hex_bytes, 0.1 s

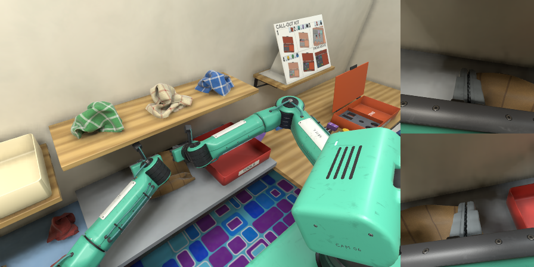R -108 633 715, -49 49 72, 83 0 56, 2. L -245 635 634, -48 51 71, 83 -1 56, 2. Base. Camera 1605, 0 61 79, 100 1 0

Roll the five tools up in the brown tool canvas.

7F47FC7B1800800800FFF7E97F97AC800800800FFF800800800
